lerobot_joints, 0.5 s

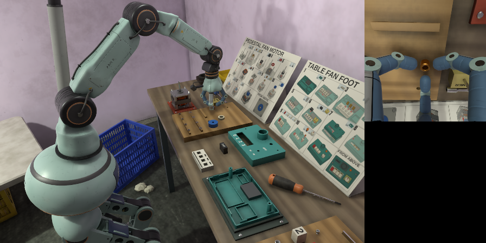R joints -14 34 86 -3 51 -43, 522 138 35, 0 0 -100, 51 86 0, 28, tips 0 -22 133, 19 11 133, -19 11 133. Torso joints 190. Base. Camera 107 -934 633, 20 84 -50, 95 -29 -9
{"j1.pos": -14.2, "j2.pos": 33.6, "j3.pos": 85.7, "j4.pos": -3.2, "j5.pos": 50.5, "j6.pos": -43.3, "grip.pos": 20, "thumb_x.pos": 0.0, "thumb_y.pos": -22.1, "thumb_z.pos": 132.6, "index_x.pos": 18.7, "index_y.pos": 10.8, "index_z.pos": 132.9, "middle_x.pos": -19.0, "middle_y.pos": 11.1, "middle_z.pos": 132.6, "t1.pos": 189.9, "forward.pos": 0.0, "left.pos": 0.0, "turn_left.pos": 0.0}

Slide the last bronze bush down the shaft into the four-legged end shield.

{"j1.pos": -14.2, "j2.pos": 33.6, "j3.pos": 85.8, "j4.pos": -3.2, "j5.pos": 50.3, "j6.pos": -43.3, "grip.pos": 12, "thumb_x.pos": 0.0, "thumb_y.pos": -16.1, "thumb_z.pos": 132.6, "index_x.pos": 13.7, "index_y.pos": 7.8, "index_z.pos": 132.9, "middle_x.pos": -14.9, "middle_y.pos": 8.1, "middle_z.pos": 132.6, "t1.pos": 189.9, "forward.pos": 0.1, "left.pos": -0.2, "turn_left.pos": 0.0}
